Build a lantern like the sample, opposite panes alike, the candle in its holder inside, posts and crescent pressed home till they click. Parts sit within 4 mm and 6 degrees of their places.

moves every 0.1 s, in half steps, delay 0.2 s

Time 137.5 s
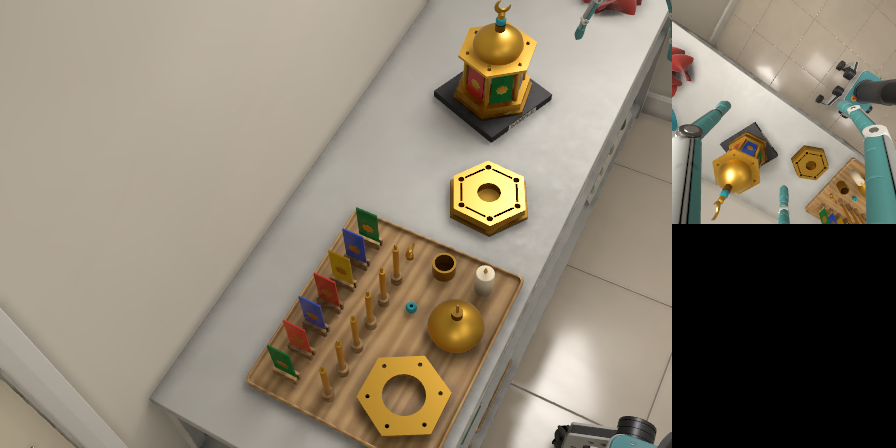C557 R615776531500600500460500408175t500404700i583548700m417548700e702707500

R502496496
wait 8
R498498495
R491498487t500506500i495497500m505497500
R483498480t500512500i490494500m510494500
R483498480t500512500i490494500m510494500
Rt500511500i491495500m509495500
Rt500511500i490495500m510495500
Rt500511500i491495500m509495500
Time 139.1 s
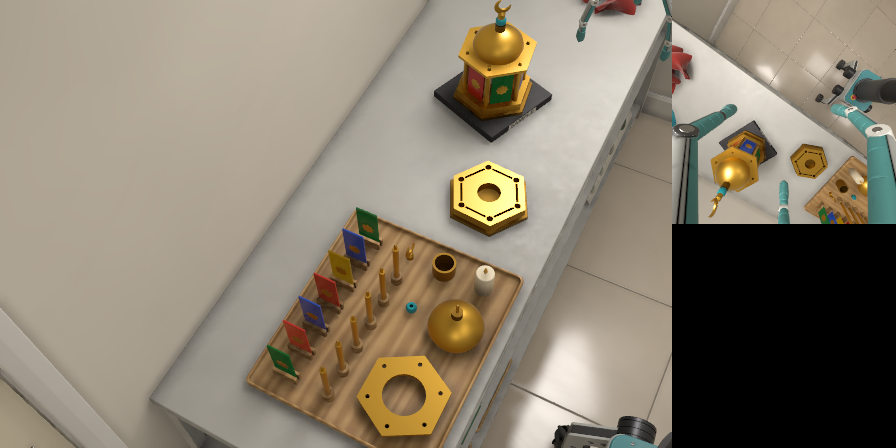C557 R613777529500600500460500408156t500416700i573542700m427542700e701709501

Rt500511500i491495500m509495500
Rt500511500i491494500m509494500
Rt500511500i491494500m509494500
R502496496t500511500i490494500m510494500
R501494494t500511500i490495500m510495500
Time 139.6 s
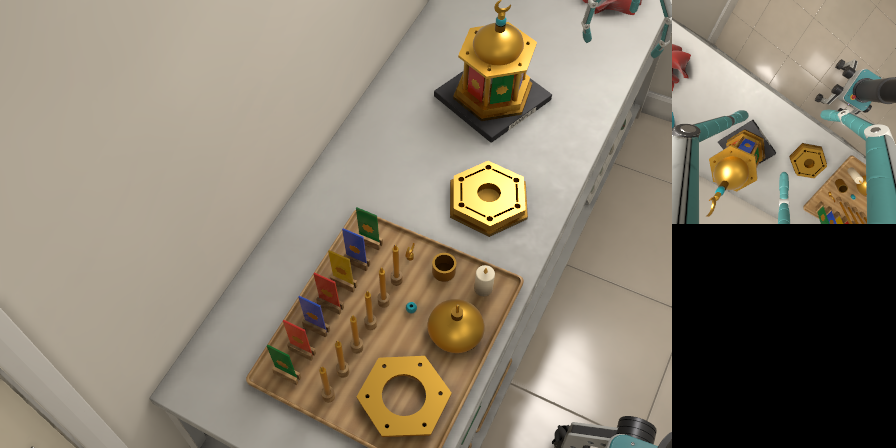C557 R612777529500600500460500408121t500434700i558534700m442534700e700709501

Rt500511500i490495500m510495500
R501494494t500512500i490494500m510494500
Rt500511500i490494500m510494500
Rt500505500i496497500m504497500
Rt500503500i496497500m504497500
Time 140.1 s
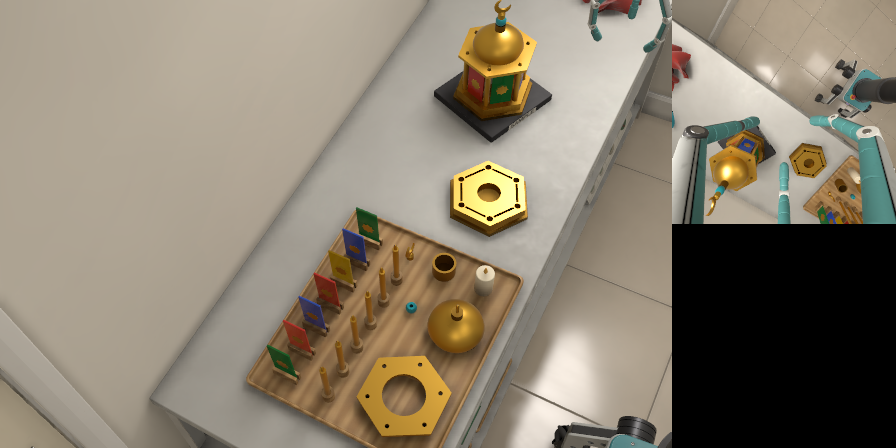C557 R612776529500600500460500408080t500456700i541524700m459524700e700709501

Rt500504499i495497499m505497499
Rt500501500i499500500m501500500 B501503500
Ri499500500m501500500 B506512500
Rt500499500 B513525500
B520538499
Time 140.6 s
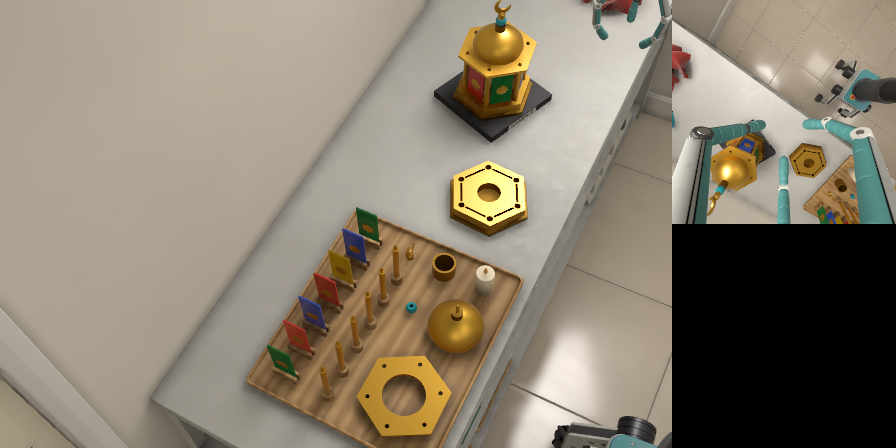C557 R612776528500600500460500408067t500461700i535520699m465520699e699709500

B525547499
B527551499
B525549500
B522542500
B517531500
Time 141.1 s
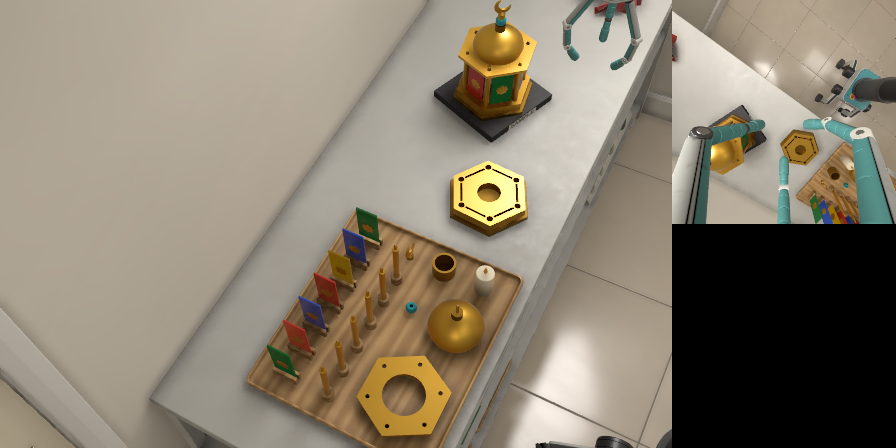C557 R592776511500600500460500408067t500461699i535520700m465520700e678710483

B510517500
hold
hold
hold
hold
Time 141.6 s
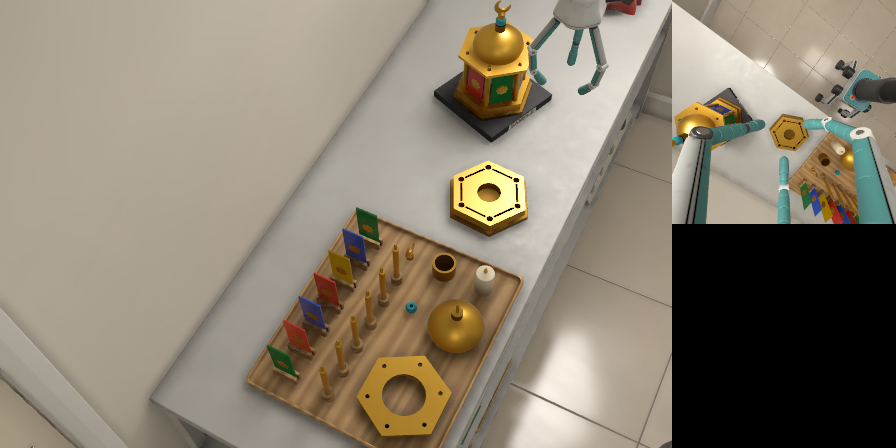C557 R581775502500600501460501408067t500461699i534520700m466520700e670709476

hold
hold
hold
hold
hold
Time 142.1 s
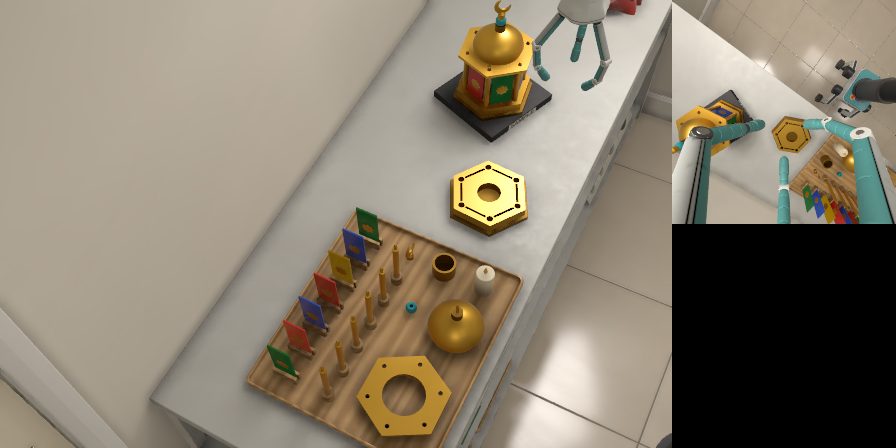C557 R583777505500600500460500408067t500461699i534520700m466520700e670709476

hold
hold
hold
hold
hold
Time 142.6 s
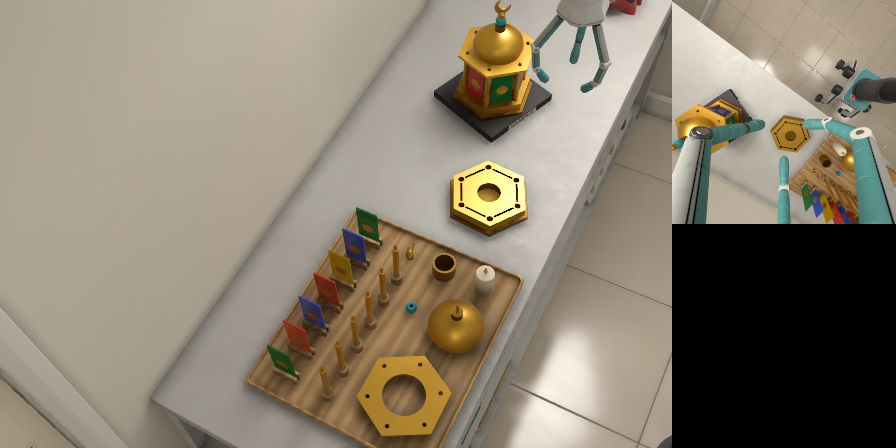C557 R582776504500600500460500408067t500461699i534520700m466520700e670709476

R496502494
R490512488497502501500
R480524481495504502500e492522507
R471538474491504504500e486534511
R458550463490506506500e478540513
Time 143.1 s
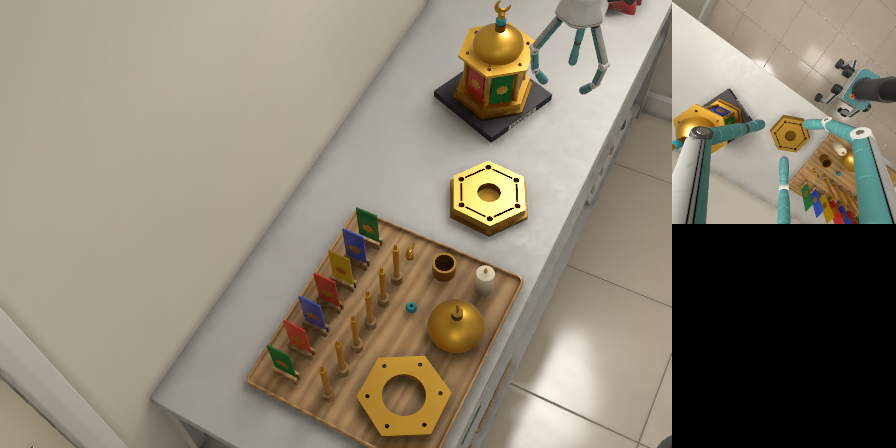C557 R581778503500600499459499409067t500461699i534520700m466520700e669711477

R444560451488506505500e468546515
R430566440488506505500
R418568427487504504500
R408568417487502504500e435558523
R400564406489502503500e422544521
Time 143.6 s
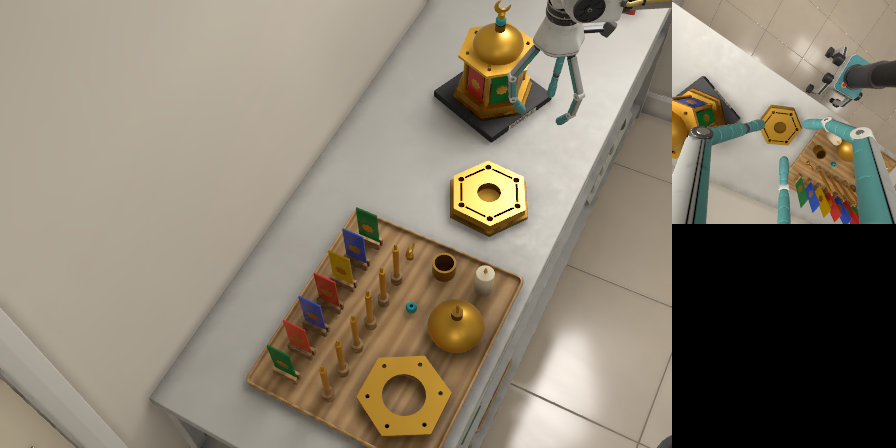C557 R570789494496600491456490411067t500461699i534520700m466520700e664719480

R394556399492500503500e411530520
R393550392496498500500e403520518
R396542391498496499500e398508515
R405534396501496498500e398498511
R415524403504494497500e398486506
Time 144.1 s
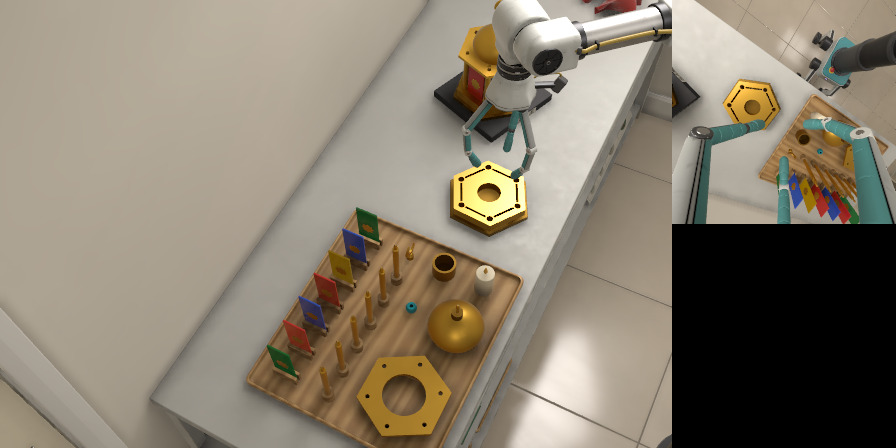C557 R548803474495599484456484412067t500461699i534520700m466520700e646729484

R426518411508494497500e402476502
R436512423511496497500e409466498
R449508436513496496500
R458504450515498497500
R470502462514498498500
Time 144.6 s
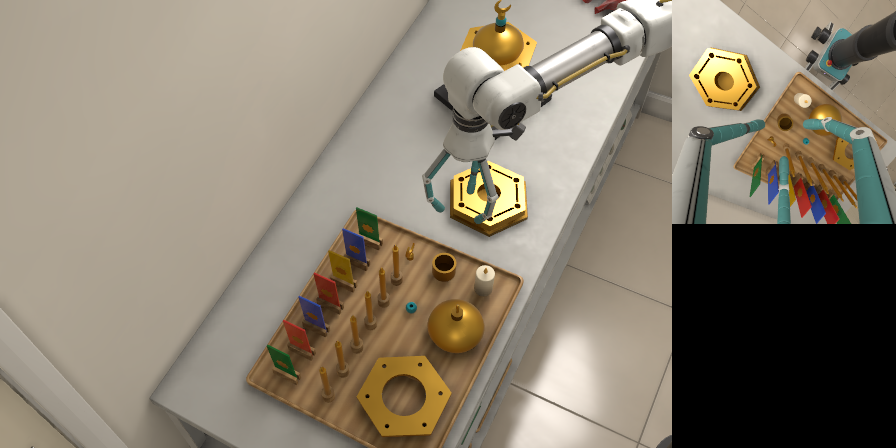C557 R532808455498599489459489410067t500461699i534520700m466520700e623726485

R475500474513498500500
R484498483512500499500
R489498490
R495496493505500498500
Re488432496
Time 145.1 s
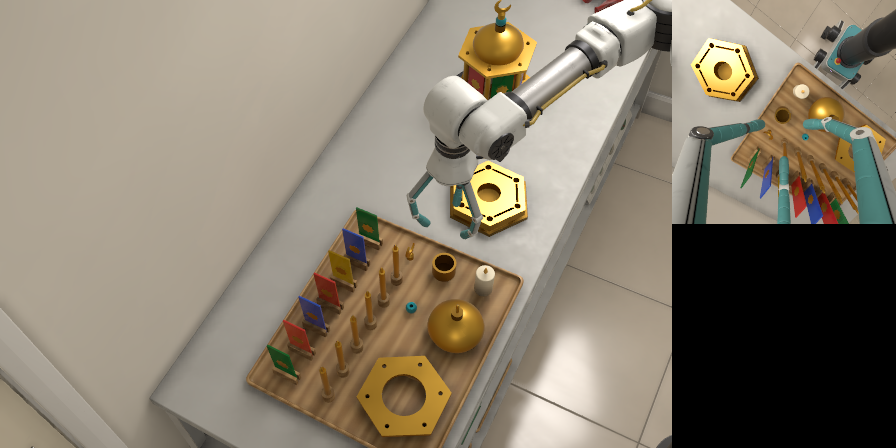C557 R525809450500600499460499408067t500461699i534520700m466520700e610724483

R500498496502500501500
hold
hold
hold
R501508498
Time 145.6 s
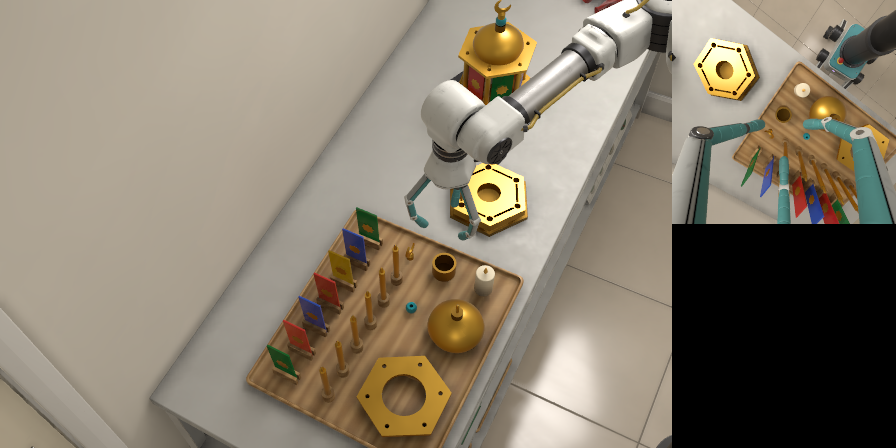C557 R525809449500600500460500408067t500461699i534520700m466520700e609724483

R501520498
R501536498
R501550498
R503568499
R503580499
R503594499
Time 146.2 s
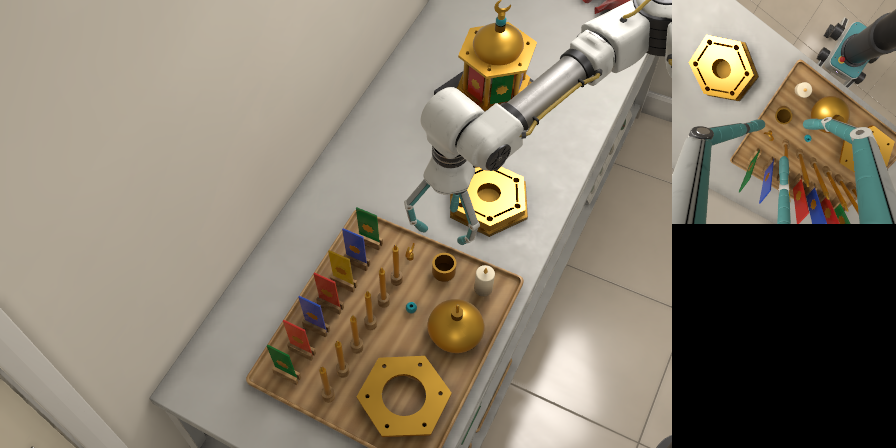C557 R525815450500600500460500409067t500461699i534520700m466520700e609728483

R501598498e492538494
R504592497e490534493
R503578499
R504558497
R501540498
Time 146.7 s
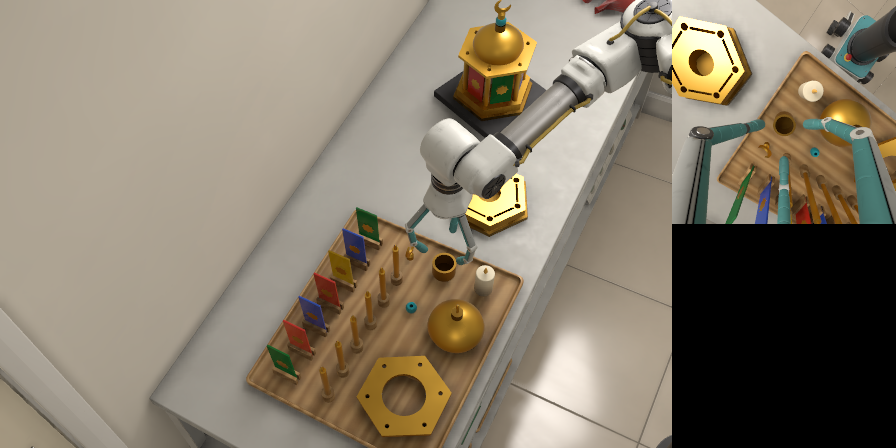C557 R525833450500600500460500408067t500461699i534520700m466520700e607734482

R501524498
R501512498
hold
hold
hold
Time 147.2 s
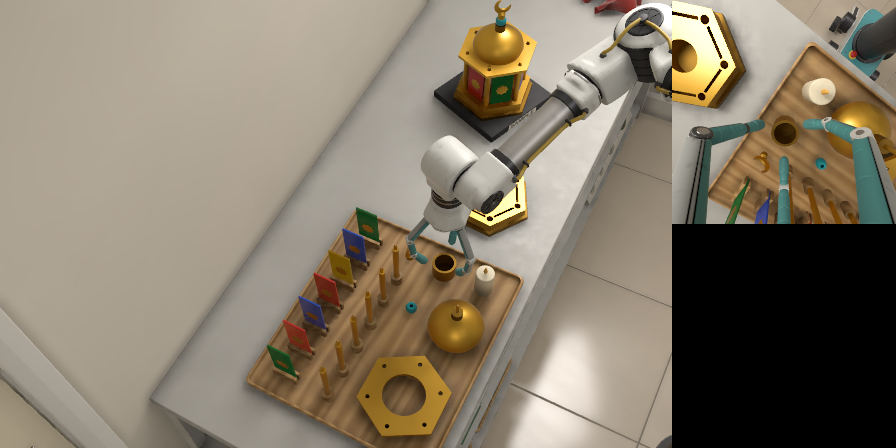C557 R525843450500600500460500408067t500461699i534520700m466520700e606738481

R500506496
R500514496
R501522494
R500524496
R500520496
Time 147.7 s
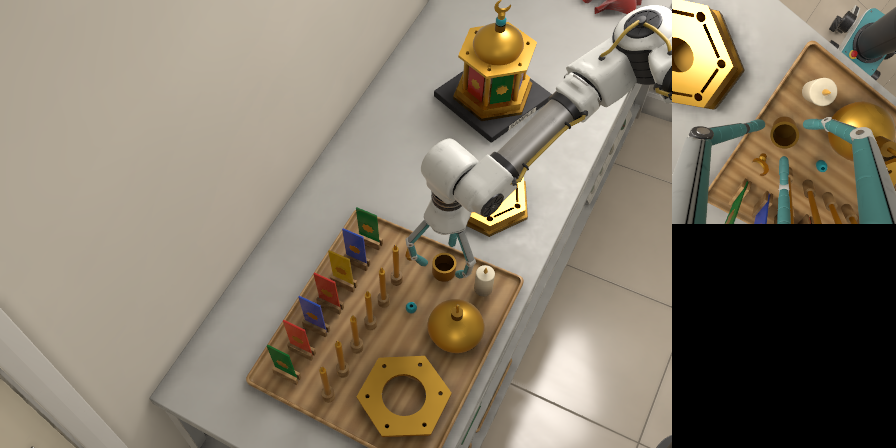C557 R525844450500600500460500408067t500461699i534520700m466520700e606739480

R502514496
R502506496
hold
hold
R501498498
